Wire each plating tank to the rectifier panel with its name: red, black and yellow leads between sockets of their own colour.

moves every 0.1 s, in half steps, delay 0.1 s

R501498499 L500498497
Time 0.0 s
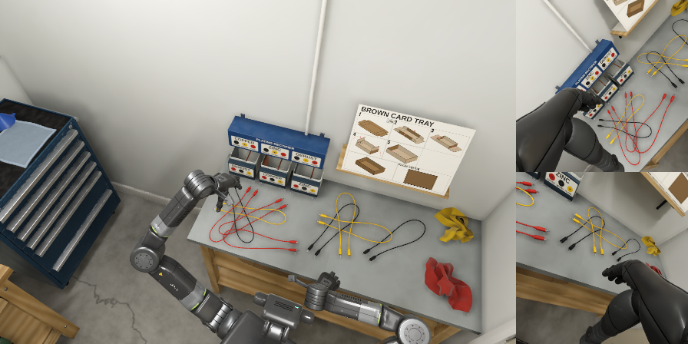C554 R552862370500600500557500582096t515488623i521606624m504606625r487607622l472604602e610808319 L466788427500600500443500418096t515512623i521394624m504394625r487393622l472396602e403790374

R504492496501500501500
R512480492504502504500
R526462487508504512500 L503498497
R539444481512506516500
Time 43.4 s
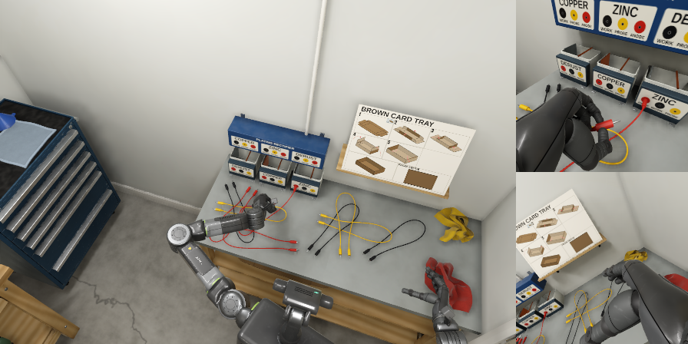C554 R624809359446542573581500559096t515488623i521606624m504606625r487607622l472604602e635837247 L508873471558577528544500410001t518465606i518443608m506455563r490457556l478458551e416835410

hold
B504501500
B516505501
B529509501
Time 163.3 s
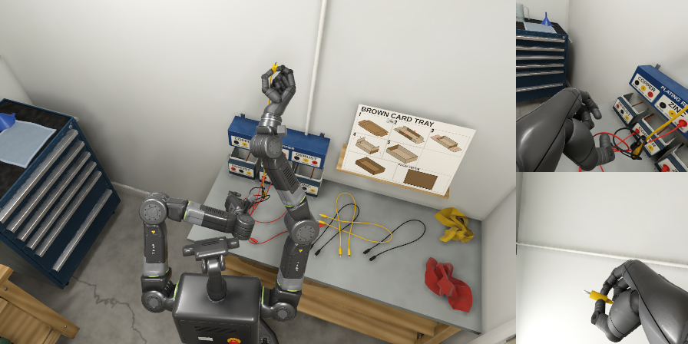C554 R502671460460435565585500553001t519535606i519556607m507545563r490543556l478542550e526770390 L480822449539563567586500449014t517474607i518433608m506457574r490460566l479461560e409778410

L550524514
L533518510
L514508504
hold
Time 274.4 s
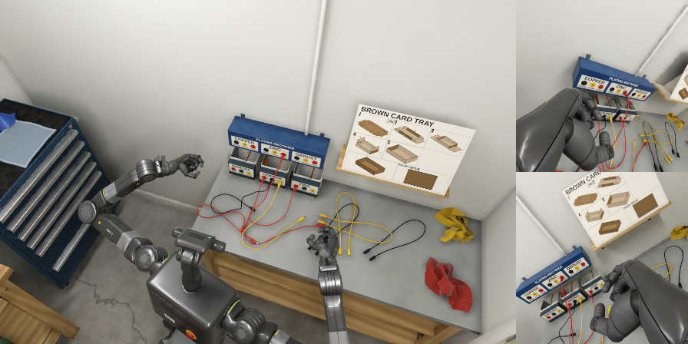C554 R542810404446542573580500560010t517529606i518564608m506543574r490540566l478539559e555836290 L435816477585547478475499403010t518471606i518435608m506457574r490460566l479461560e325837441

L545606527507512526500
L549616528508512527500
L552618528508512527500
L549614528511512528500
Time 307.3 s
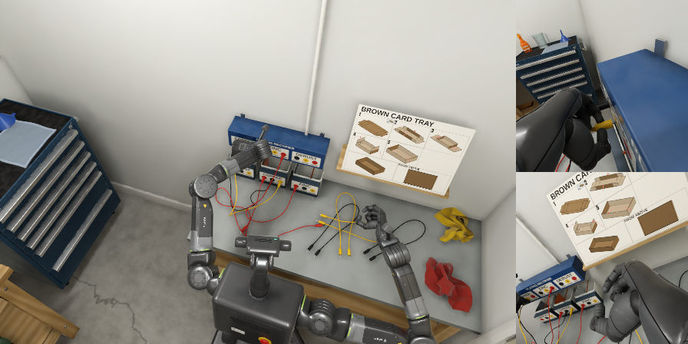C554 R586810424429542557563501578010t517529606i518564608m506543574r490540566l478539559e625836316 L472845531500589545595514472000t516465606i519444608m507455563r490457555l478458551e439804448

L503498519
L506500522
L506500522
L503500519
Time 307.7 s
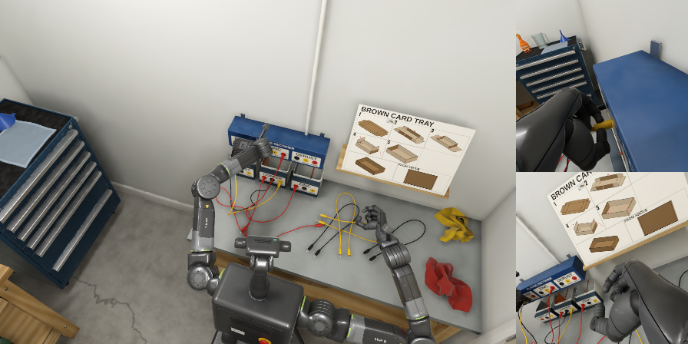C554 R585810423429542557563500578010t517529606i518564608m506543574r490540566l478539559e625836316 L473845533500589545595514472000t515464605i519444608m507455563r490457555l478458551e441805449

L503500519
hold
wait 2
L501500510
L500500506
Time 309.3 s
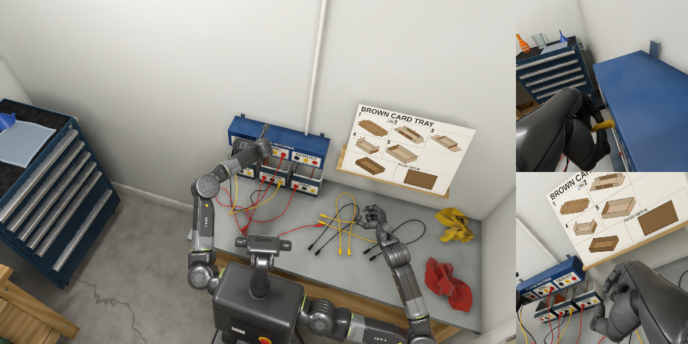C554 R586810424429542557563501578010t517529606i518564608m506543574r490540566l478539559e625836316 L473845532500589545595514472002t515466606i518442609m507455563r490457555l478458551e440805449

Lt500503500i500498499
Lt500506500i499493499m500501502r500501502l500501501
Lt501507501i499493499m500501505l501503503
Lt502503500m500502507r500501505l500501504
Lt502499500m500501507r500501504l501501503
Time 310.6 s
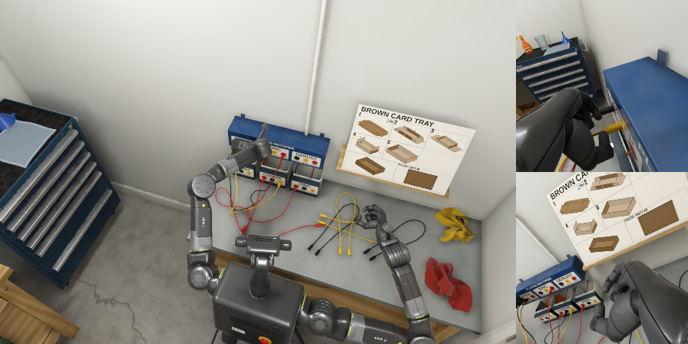C554 R586810424429542557563501578010t517529606i518564608m506543574r490540566l478539559e625836316 L472840527500589545595514472010t517470606i517434608m506456574r490460566l479461559e436801446

L464482406i500501500
L467484412
L472486423
L479490446
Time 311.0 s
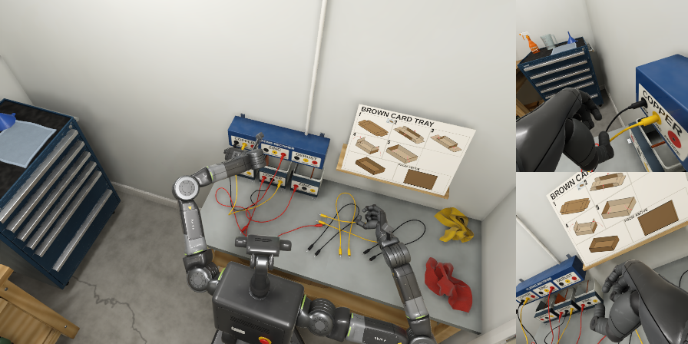C554 R586810424429542557563501578010t517529606i518564608m506543574r490540566l478539559e625836316 L465837510500589546595514472010t517471606i517435608m506456574r490460566l479461560e422795441

L485494462
L491496481
hold
hold
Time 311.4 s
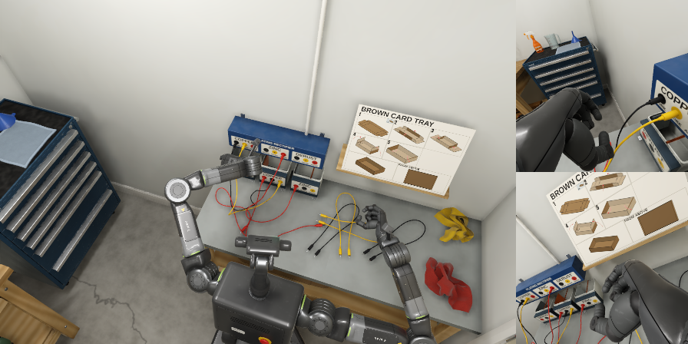C554 R586810424429542557563501578010t517529606i518564608m506543574r490540566l478539559e625836316 L463836502500589545595514472010t517471606i517435608m506456574r490460566l479461560e417794438

hold
L510504493500504500500t500506501i500495500
L523510487499508499500t499511501i499489499
L544518477500516497500t498513503i498486502
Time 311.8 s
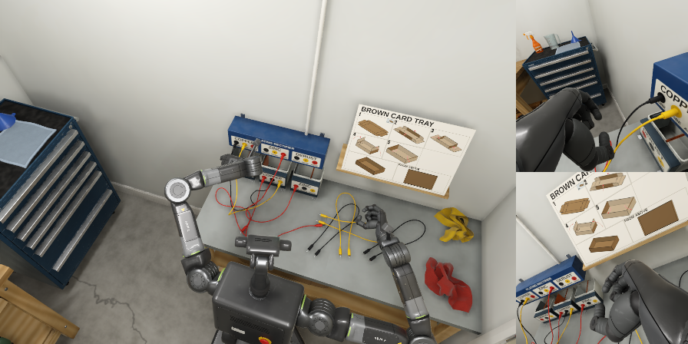C554 R586810424429542557563501578010t517529606i518564608m506543574r490540566l478539559e625836316 L464836501501589545595514471014t517473607i517433608m506456574r490459566l479461560e417794438

L561526469500522497500t498511503e518496502
L583536458502530496500
L599542452500534494500
L609546448500538494500t500501500
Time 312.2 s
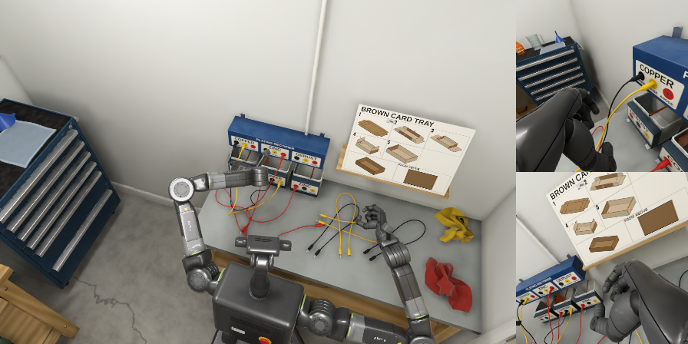C554 R586810424429542557563501578010t517529606i518564608m506543574r490540566l478539559e625836317 L478842495510589544589512456033t515486610i516420610m506456574r490459566l479461560e421794439

L611548447499538496500
L611548447497538494500
L611548447499538493500e559508515
L609548448499540493500
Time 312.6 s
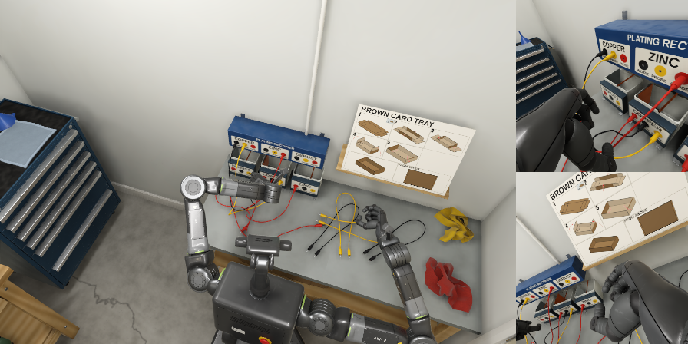C554 R586810424429542557563501578010t517529606i518564608m506543574r490540566l478539559e625836317 L500852484523589539575509435033t515486610i516420610m506456574r490459566l479461560e431795442

L609548445497540494500
L609548445497540494500
L611548447497538494500
L611548447497538494500
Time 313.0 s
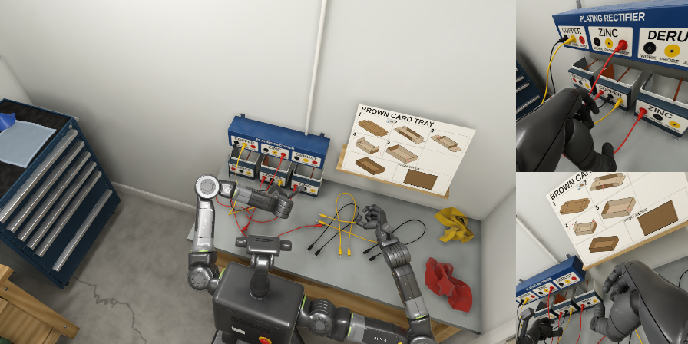C554 R586810424429542557563501578010t517529606i518564608m506543574r490540566l478539559e625836317 L523861473536588531556506417033t515486610i516420610m506456574r490459566l479461560e443798445

L611546447497538494500e572526505
L609548448497538494500e572530502
L608552449496538496500e575536500
L603558450496536496500
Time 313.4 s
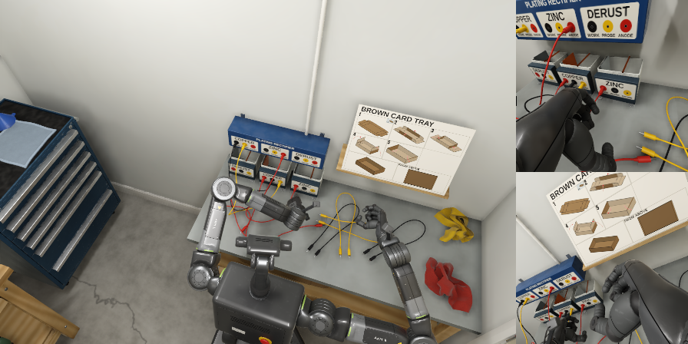C554 R586810424429542557563501578010t517529606i518564608m506543574r490540566l478539559e625836317 L545871463545588518534503406033t515486610i516420610m506456574r490459566l479461560e458804446

L594562456496534496500
L565568468497524497500
L538568482497514497500e534558507
L515556492500506497500e516558512
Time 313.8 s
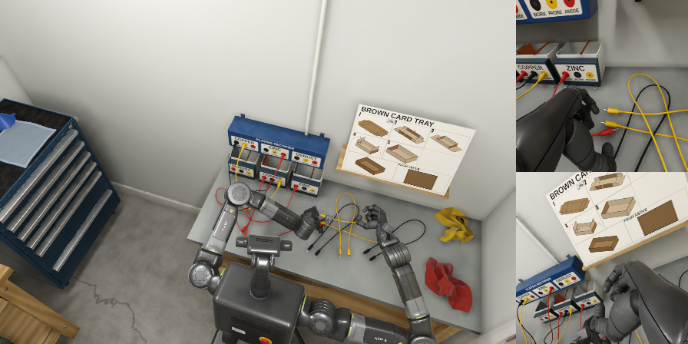C554 R586810424429542557563501578010t517529606i518564608m506543574r490540566l478539559e625836317 L562884454548587507514500401033t515486610i516420610m506456574r490459566l479461560e471813446

L501538499e505546512
L497518500e503526506
hold
hold
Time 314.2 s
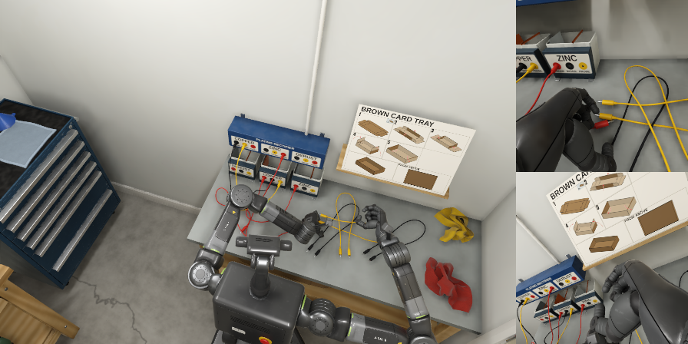C554 R586810424429542557563501578010t517529606i518564608m506543574r490540566l478539559e625836317 L563891454549587506512500401033t515486610i516420610m506456574r490459566l479461560e473822448

hold
hold
L496502501498500504500e503506500
L494506503499502511500e504514502
L493514504497502521500e511526501
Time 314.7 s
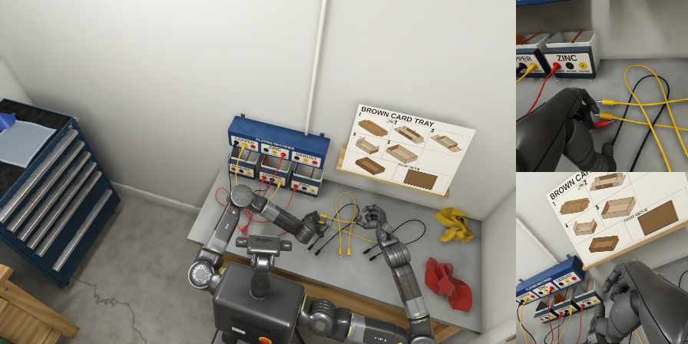C554 R586810424429542557563501578010t517529606i518564608m506543574r490540566l478539559e625836317 L563892454548588506512500401033t515486610i516420610m506456574r490459566l479461560e473822448

L494520505497504527500e516530499
L494526505496504528500e520538498
L494526503497504524500e520542498
L494524503498502515500e511542501
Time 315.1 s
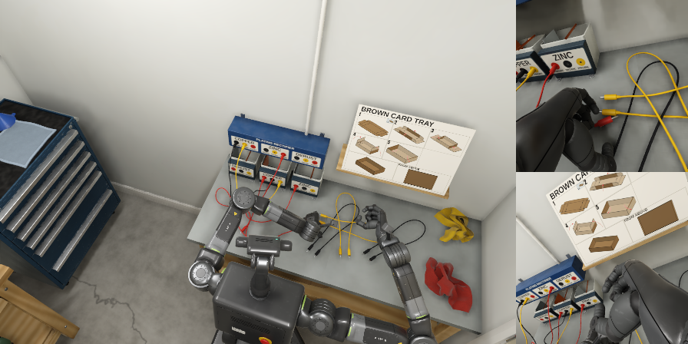C554 R586810424429542557563501578010t517529606i518564608m506543574r490540566l478539559e625836317 L562897455532595503510499401033t515486610i516420610m506456574r490459566l479461560e475828449

L496520501501500507500e504536502
L497518500e506532500
L499516496e503528500
L502510490e509526498
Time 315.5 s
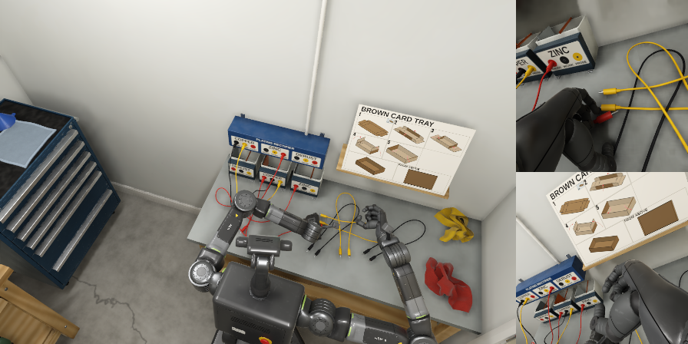C554 R586810424429542557563501578010t517529606i518564608m506543574r490540566l478539559e625836317 L561901455527596503510500400033t515486610i516420610m506456574r490459566l479461560e476835449

L505504482e510524496
L508500476e513522494
L510498475e515520492
L510498475e515520492
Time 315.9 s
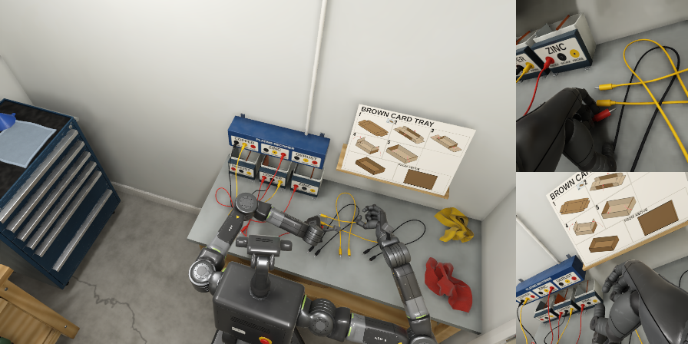C554 R586810424429542557563501578010t517529606i518564608m506543574r490540566l478539559e625836317 L562902452527596503510500400033t515486610i516420610m506456574r490459566l479461560e477840448

L508498479e513520494
L504498486e509514495
hold
hold
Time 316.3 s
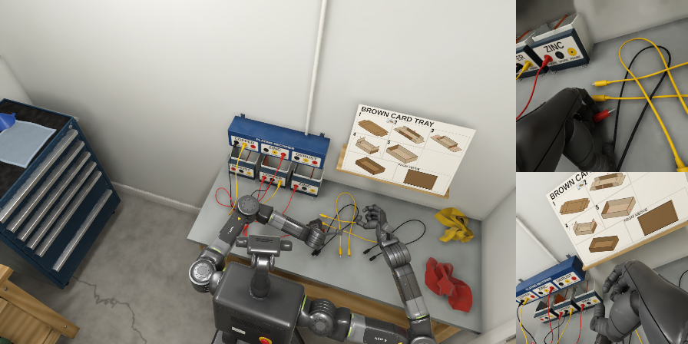C554 R586810424429542557563501578010t517529606i518564608m506543574r490540566l478539559e625836317 L564902449527596503510500400033t515486609i516420610m506456574r490459566l479461560e479843447

hold
hold
hold
hold
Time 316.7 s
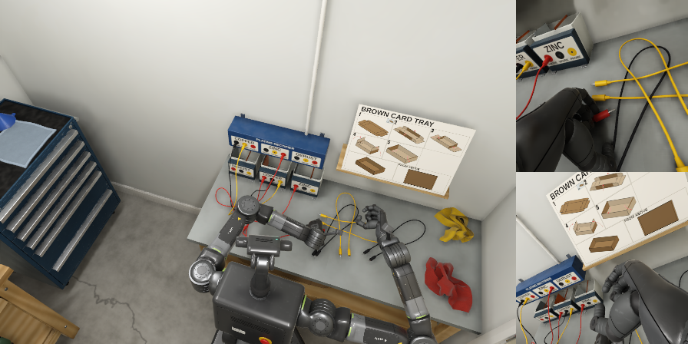C554 R586810424429542557563501578010t517529606i518564608m506543574r490540566l478539559e625836317 L564902449527596503510500400033t515486609i516420610m506456574r490459566l479461560e479844447

hold
hold
L499490501t501497497i501503497
L499480501t501492497i501509498e499506501
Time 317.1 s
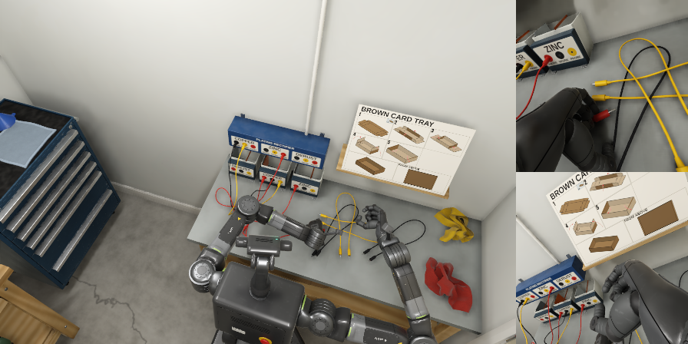C554 R586810424429542557563501578010t517529606i518564608m506543574r490540566l478539559e625836317 L564902449527596503510500400033t515486609i516420610m506456574r490459566l479461560e479843447

L497472503499502499500t501488497i501511498e493508504
L494472503500506497500t501489499i501511500e485510508
L491470502500514492500t501491500i501505500e470498514
L487472501501522486500t501495500i501505500e452486521
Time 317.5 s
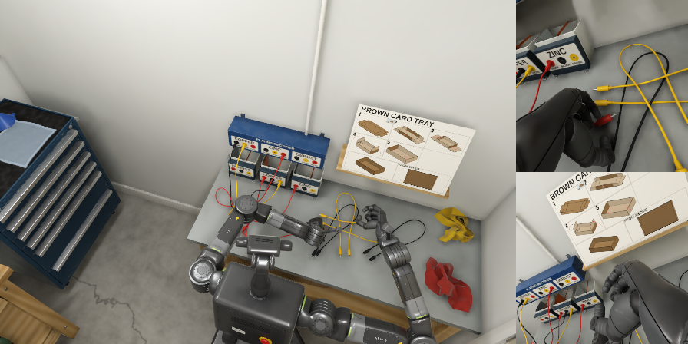C554 R586810424429542557563501578010t517529606i518564608m506543574r490540566l478539559e625836317 L564897449529596502507500400015t517474606i517432608m506456574r490459566l479461560e478844448

L482474498500530479500t500502499i501505498m500500499r500500499l500500499e435484526
L478478496498536477500t500505500i500502500m501500500r499500500l500501500
L479482495498536477500t500499500i500501500l501500500
L482484495495532480500t500497500m500500501r500500501l500500501
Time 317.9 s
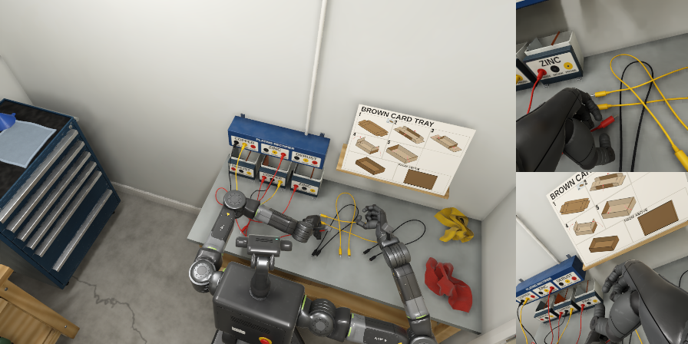C554 R586810424429542557563501578010t517529606i518564608m506543574r490540566l478539559e625836317 L561893449541591494486500401014t517475606i518436607m506456574r490460565l479461559e466842453

L488488495497524484500i500501500
L489490497498516489500t501492496i502509496m500500498r500500498l500500499
L495494497t500499500i499500500m500501500r500501500l501500500
Li499498501m500500501r500501500
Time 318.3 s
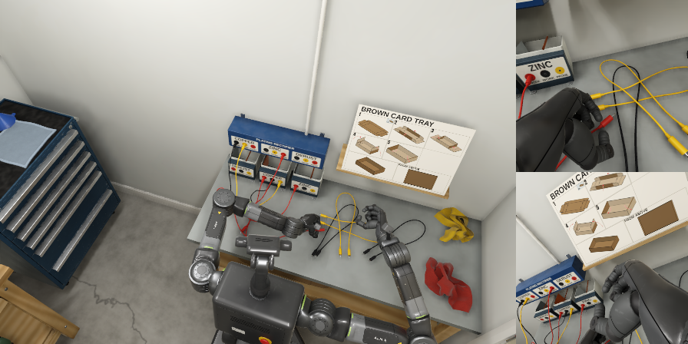C554 R586810424429542557563501578010t517529606i518564608m506543574r490540566l478539559e625836317 L559891448548587486472500404005t518468605i519440606m506456573r490460565l479461559e455844456

Lm500500501r500500501
Lt500502501
hold
L499500501500498500500
L501504504500492500500
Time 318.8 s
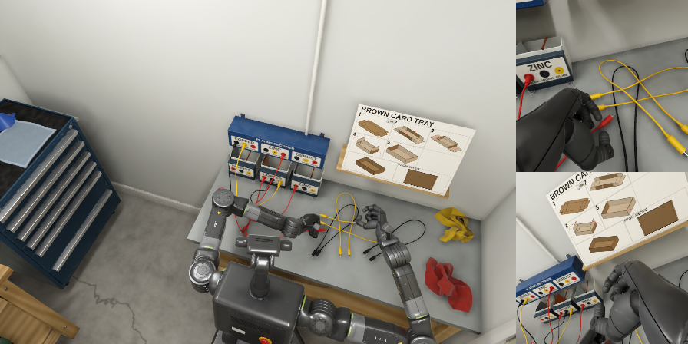C554 R586810424429542557563501578010t517529606i518564608m506543574r490540566l478539559e625836317 L559891448548587486472500404009t517470606i518436608m506456574r490460566l479461560e454844456

L504512507500482500500
L509518510500470500500
L513524515500462500500
L516528518500458500500
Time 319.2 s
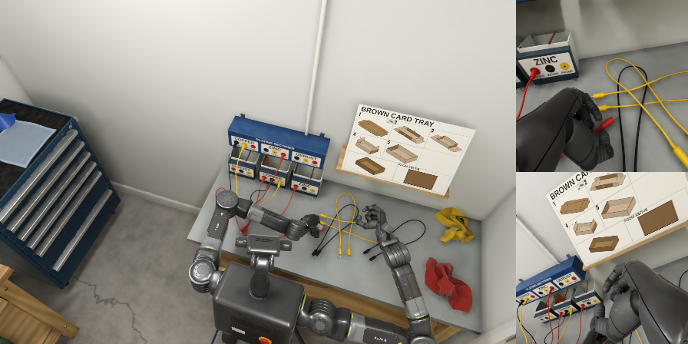C554 R586810424429542557563501578010t517529606i518564608m506543574r490540566l478539559e625836317 L561894450549587492485500401009t517470606i518436608m506456574r490460566l479461560e458846455

L513530518500460500500
L509528513500470500500
L504524507500482500500
L500522503
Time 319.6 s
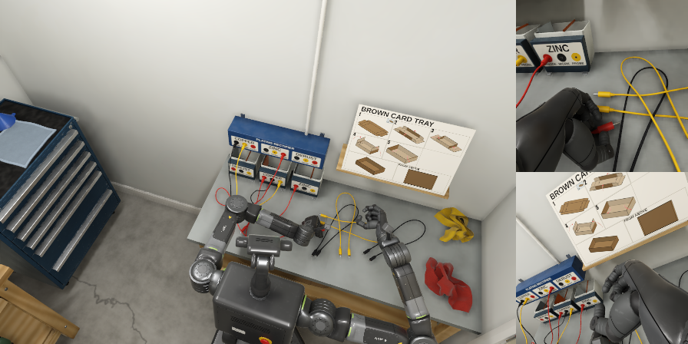C554 R586810424429542557563501578010t517529606i518564608m506543574r490540566l478539559e625836317 L564900454550587504509499400009t517470606i518436608m506456574r490460566l479461560e467850452

L497518500
L499516499501498499500
L499512499
hold
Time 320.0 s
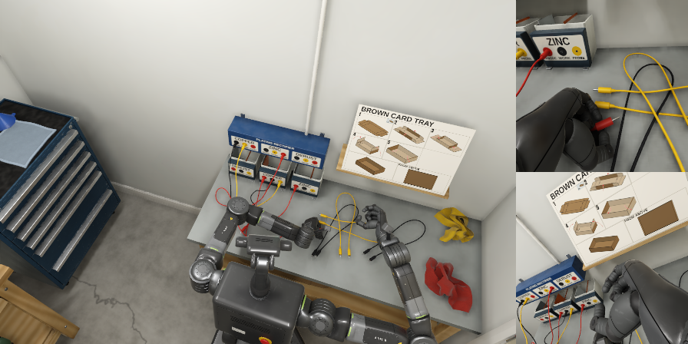C554 R586810424429542557563501578010t517529606i518564608m506543574r490540566l478539559e625836317 L564903454550586506512500401009t517470606i518436608m506456574r490460566l479461560e469853451

hold
hold
Lt500495500i501505500
hold
hold
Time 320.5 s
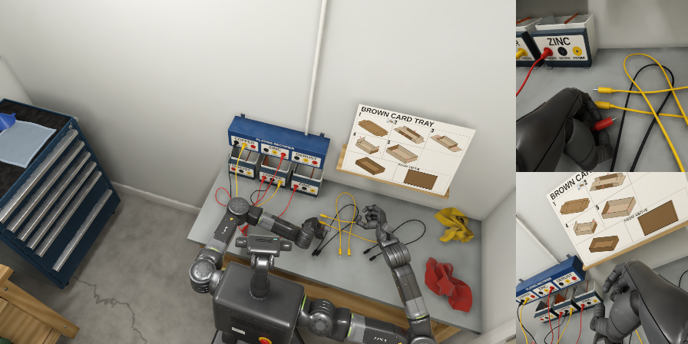C554 R586810424429542557563501578010t517529606i518564608m506543574r490540566l478539559e625836317 L564903454550586506512500401009t518470606i518437607m506456574r490460566l479461560e469853451

Li500504500
Li499500501
Lt499500499i500502499l500500499
Lt500495497i501507497m500500497r500500497l500500498
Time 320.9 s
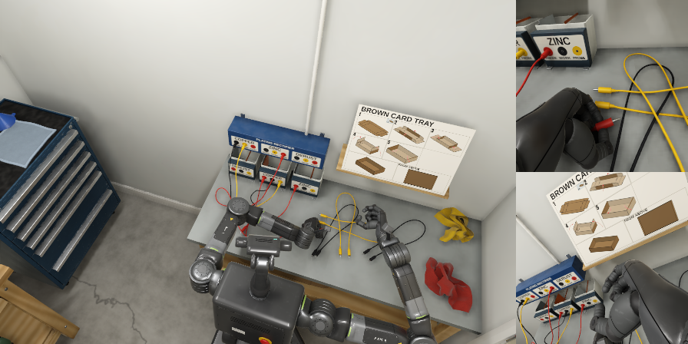C554 R586810424429542557563501578010t517529606i518564608m506543574r490540566l478539559e625836317 L564904454550586506512500401003t518466606i518441607m506456574r490460566l479461560e469853451

Lt501490495i502511495l500500497
L497498497m500500497r500500497
L497490497t501490496i502510496m500500497r500500497l501500497
L497480497499502501500m500500497r500500497
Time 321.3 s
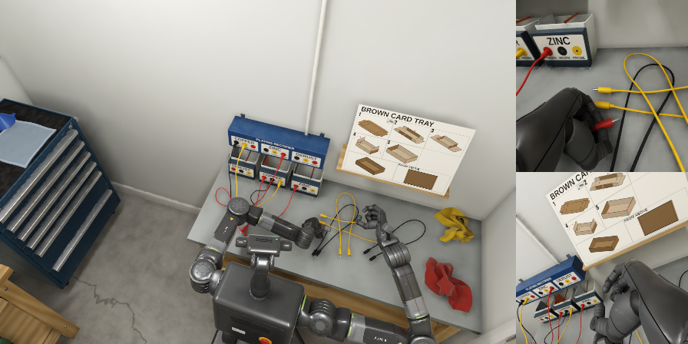C554 R586810424429542557563501578010t517529606i518564608m506543574r490540566l478539559e625836317 L564904454550586506512500401001t518465605i519443606m506456571r490460563l479461557e469853451

L499470499t500493497i501507497m500500497r500500497l501499498
L499460499500500500500t500496498i500504498m500500497r500500497l500500498
L499446499502496496500m500500497l500500498
L497430497503492492500m500500497r500499497l500500498
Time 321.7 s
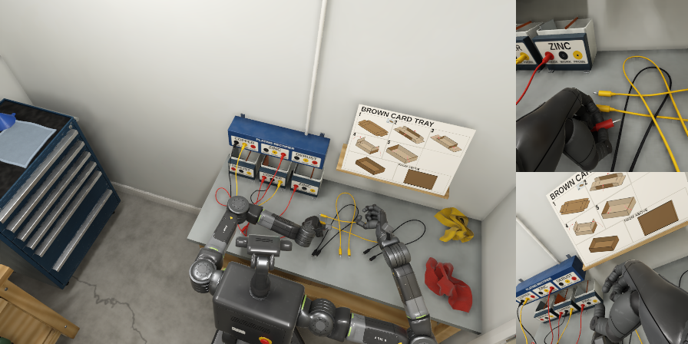C554 R586810424429542557563501578010t517529606i518564608m506543574r490540566l478539559e625836317 L564899454549587505511499401001t518466606i519443607m507456568r490460560l479460554e469850451

L496418496502486487500m500500497l500499498
L496408496502482485500
L496406493502482482500
L497404494505482482500m500499499r499499499l500499499
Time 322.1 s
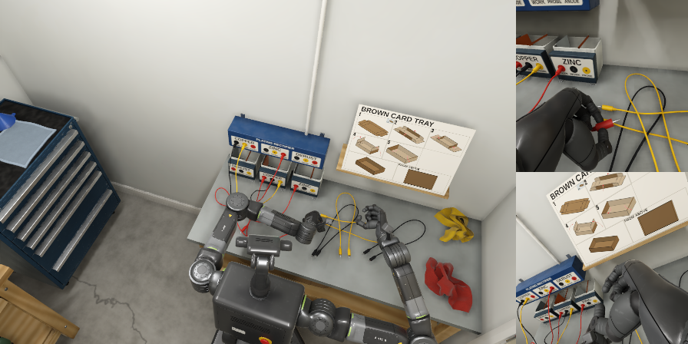C554 R586810424429542557563501578010t517529606i518564608m506543574r490540566l478539559e625836317 L564884454555583511519500402001t518466606i518443608m507456564r490459557l479460552e469844452

L497406494507482483500e513440494
L497408494505482485500e513424491
L497412494505484485500r500498499e511418488
L496426496504486486500e506440489
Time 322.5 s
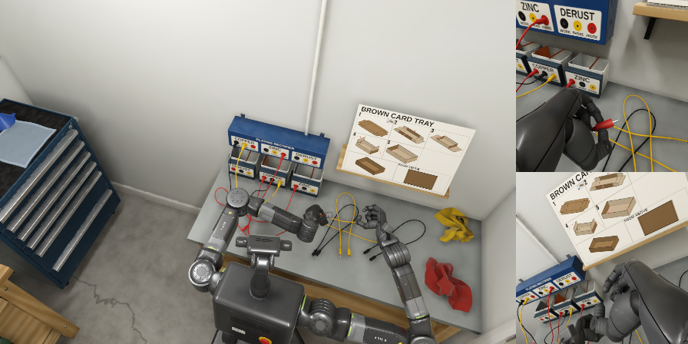C554 R586810424429542557563501578010t517529606i518564608m506543574r490540566l478539559e625836317 L564866453562575521531500405002t518466606i518443608m507455563r490459556l478459551e471833451

L497444497505490490500
L497466497503494495500
L497484497
hold
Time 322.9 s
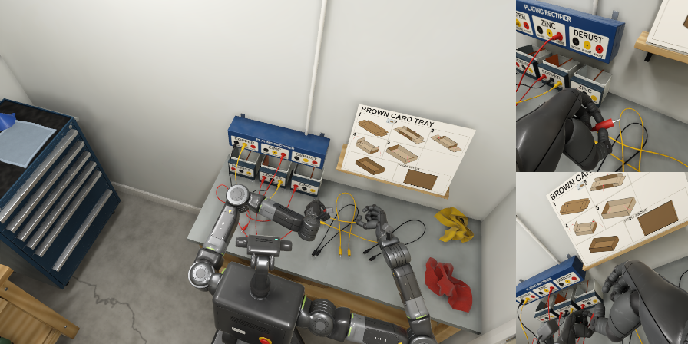C554 R586810424429542557563501578010t517529606i518564608m506543574r490540566l478539559e625836317 L564855453566570527538500407002t518466606i518443608m507455563r490457556l478459551e472825449

hold
hold
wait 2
L487496506500496500500t500494497i501507496e496486498
L472494514500492503500l500499500e485466498
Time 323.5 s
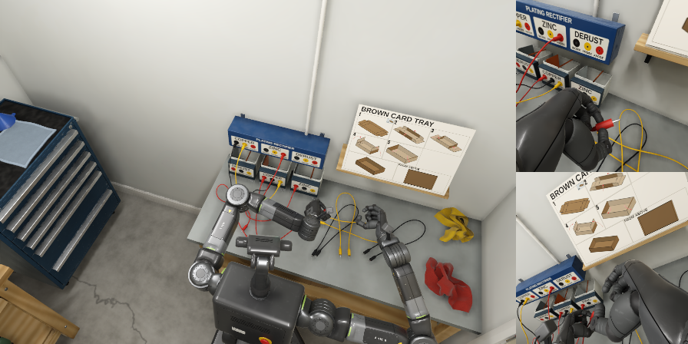C554 R586810424429542557563501578010t517529606i518564608m506543574r490540566l478539559e625836317 L564854453566570527538500408002t518466606i518443608m507455563r490457556l478459551e472824449

L450488526500486506500t501493497i502508496
L432486535500482508500
L411484548497476511500e447458504
L396482558498470513500e438440497
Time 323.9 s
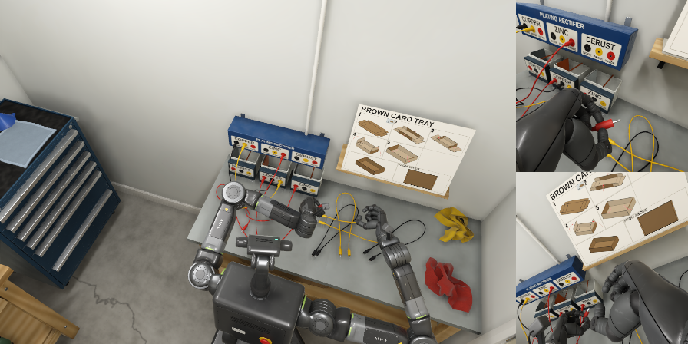C554 R586810424429542557563501578010t517529606i518564608m506543574r490540566l478539559e625836317 L556853457561572532545501411001t517466606i519443607m507455563r490457556l478458551e467819450

L386480565496468514500t501491496i501508496e432438494
L383482564496466514500t501490495i501510495e434442489
L383482564495466515500t501488494i501511494e435432478
L383480564495466515500t502486493i501513492e436434474
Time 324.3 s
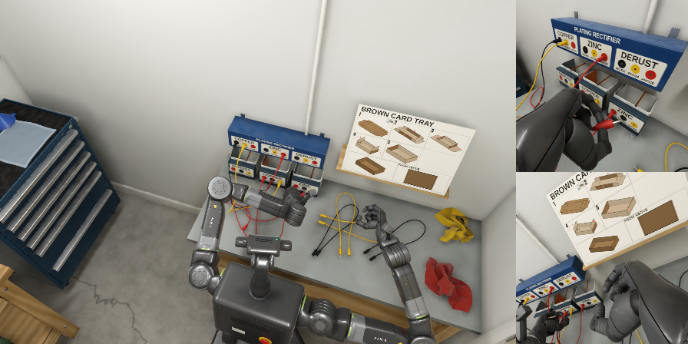C554 R586810424429542557563501578010t517529606i518564608m506543574r490540566l478539559e625836316 L535850470547578542562504422001t517465606i520443608m507455563r490457556l478458551e453808449

L383478564494466514500t503485492i502514491e442446474
L383478564492466512500t503483491i502515490e442462480
L382480566492464512500e450464477
L383482564492466512500t502485492i503513492e454476482
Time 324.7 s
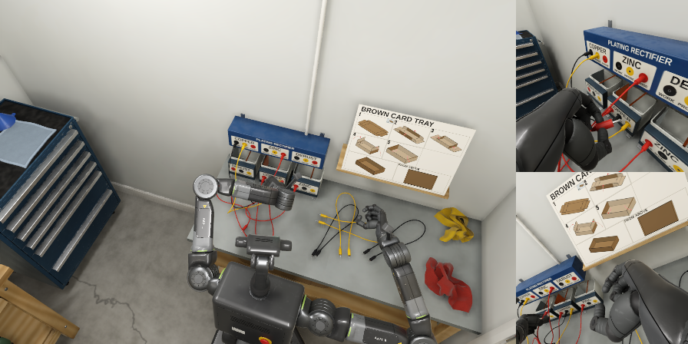C554 R586810424429542557563501578010t517529606i518564608m506543574r490540566l478539559e625836316 L512846483530583548578508438000t518465606i519444607m507455563r490457556l478458551e441797445

L386480567492466512500t502487493i503512493
L389482568489466512500t502488494m500499499
L403486568491468511500t501493496i501507496
L418492571492474510500t501493497
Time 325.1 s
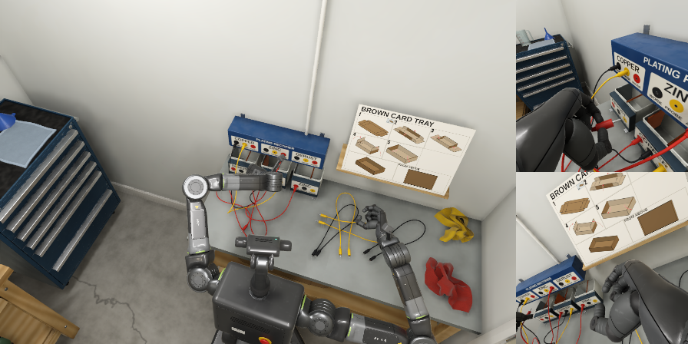C554 R586810424429542557563501578010t517529606i518564608m506543574r490540566l478539559e625836316 L489843497512587547589511457001t518465606i518444607m507455563r490457556l478458551e432795442

L447500572495480507500t501492496i502508496
L469506573497486503500i501507496
L495512566i501508496
L507514558501498501500i501508496
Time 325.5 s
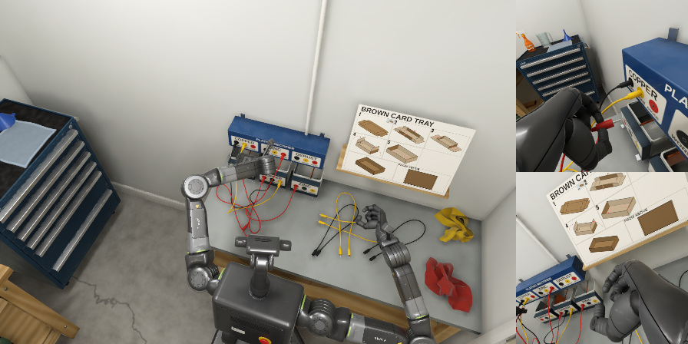C554 R586810424429542557563501578010t517529606i518564608m506543574r490540566l478539559e625836316 L478843511501590544594513470002t518466606i519443608m507454562r490457556l478458551e432798445

L512512546t501490495i502509495
L510508532t501492497i501507496
L505502517
hold
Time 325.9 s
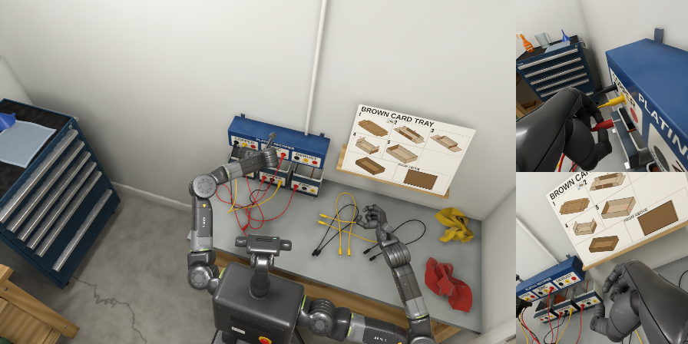C554 R586810424429542557563501578010t517529606i518564608m506543574r490540566l478539559e625836316 L480846521500590544594514471002t518465606i519443608m507454562r490457556l478458551e439802447

Lt501492496
hold
hold
hold
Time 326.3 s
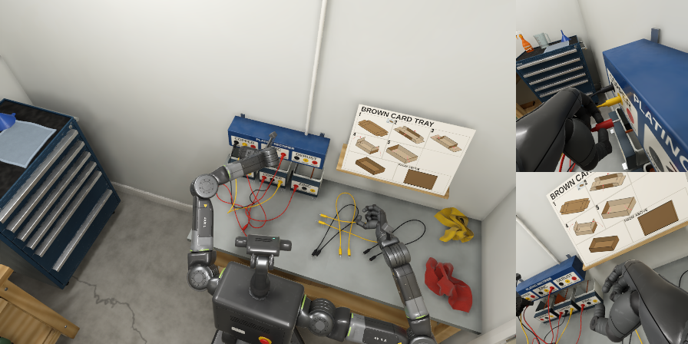C554 R586810424429542557563501578010t517529606i518564608m506543574r490540566l478539559e625836316 L480846521500590544594514470002t518466606i518443608m507454562r490457556l478458551e440802447

hold
hold
L498498504499500499500
L501498510497500500500
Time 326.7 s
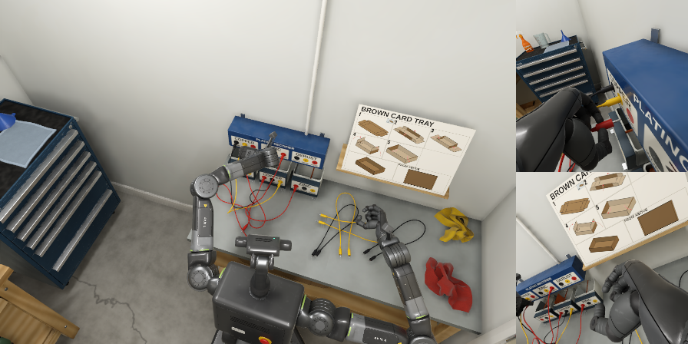C554 R586810424429542557563501578010t517529606i518564608m506543574r490540566l478539559e625836316 L480846521500590544594514470002t518466606i518443608m507454562r490457556l478458551e440802447

L502498514
L502498514
L502498514
L501498513
